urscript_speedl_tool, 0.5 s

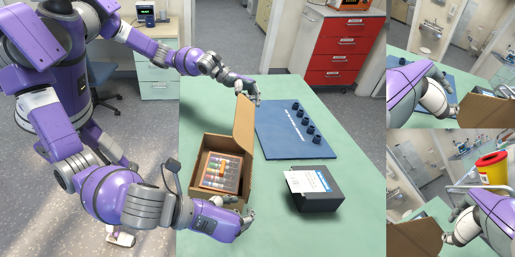R 105 458 271, 59 53 61, 72 0 -69, 13, tips 15 27 125, 15 66 125, 7 43 75, -10 40 66. L 205 454 660, 24 53 -82, -96 0 -28, 12, tips 15 -28 124, 15 -67 125, 6 -44 74, -10 -41 66. Base. Camera 626, 0 65 76, 100 0 0

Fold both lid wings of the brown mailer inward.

speedl(in_tool([0.034, -0.016, 0.055, 0.02, 0.00, -0.01]), a=5) # right
rq_move(253) # right
set_thumb([0.001, 0.019, 0.001]) # right
set_index([0.000, -0.015, 0.001]) # right
set_middle([0.000, 0.000, 0.000]) # right
set_ring([0.000, 0.000, 0.000]) # right
speedl(in_tool([0.029, 0.030, 0.048, 0.03, 0.00, -0.02]), a=5) # left
rq_move(244) # left
set_thumb([-0.001, -0.013, 0.000]) # left
set_index([0.001, 0.014, 0.001]) # left
set_middle([0.000, 0.000, 0.000]) # left
set_ring([0.000, 0.000, 0.000]) # left
set_base([0.000, 0.000, 0.000])
